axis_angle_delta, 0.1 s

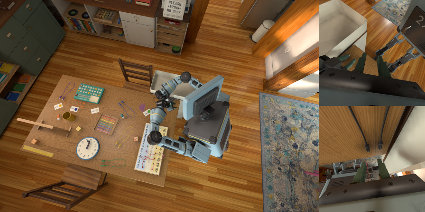R 427 -150 64, -66 -25 -71, 36 -93 0, 32. L 374 -74 194, -52 -47 -71, -67 74 0, 32. Base. Camera 340 419 1417, 13 -32 -94, -89 -46 4

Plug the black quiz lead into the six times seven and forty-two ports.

right position: 0.0 0.1 -0.1; rotation: 0.03 -0.28 -0.96 0.3
left position: 0.0 0.0 0.0; rotation: -0.85 -0.51 -0.11 0.1
